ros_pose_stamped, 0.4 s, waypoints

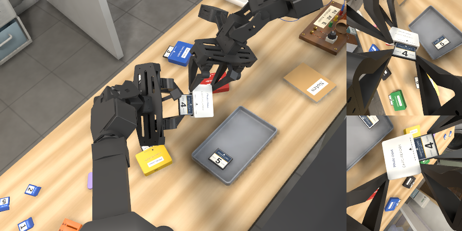R 434 -29 139, 31 49 -82, 30 76 57, 54. L 435 47 152, -2 -67 -74, -56 62 -55, 42. Camera 81 352 790, 44 -36 -82, -74 -66 -11
right_pose: {position: {x: 0.4338, y: -0.0288, z: 0.1390}, orientation: {x: 0.193, y: 0.933, z: 0.284, w: 0.107}}
right_gripper: {position: 0.0543}
left_pose: {position: {x: 0.4353, y: 0.0465, z: 0.1522}, orientation: {x: 0.268, y: -0.893, z: 0.343, w: 0.116}}
left_gripper: {position: 0.0418}

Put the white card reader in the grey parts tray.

right_pose: {position: {x: 0.4337, y: -0.0289, z: 0.1390}, orientation: {x: 0.195, y: 0.932, z: 0.287, w: 0.105}}
right_gripper: {position: 0.0443}
left_pose: {position: {x: 0.4327, y: 0.0425, z: 0.1487}, orientation: {x: 0.268, y: -0.893, z: 0.343, w: 0.114}}
left_gripper: {position: 0.0323}
